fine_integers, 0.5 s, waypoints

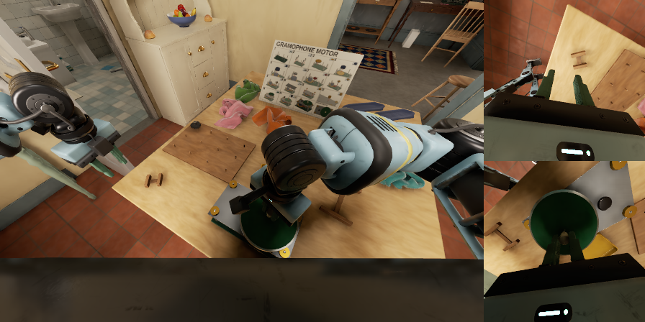R 319 -70 151, 1 -1 -100, 76 65 0, 18. L 442 357 170, 1 0 -100, 94 -34 0, 37. Base. Head 0 52. Camera 175 0 536, 62 0 -79, 0 -100 0
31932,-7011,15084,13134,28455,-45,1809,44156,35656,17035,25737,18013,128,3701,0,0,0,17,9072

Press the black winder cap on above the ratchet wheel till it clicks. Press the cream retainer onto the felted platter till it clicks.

31831,-7024,12631,13136,28450,-41,25,44170,35639,17020,25736,18016,128,3701,2,5,0,25,9063
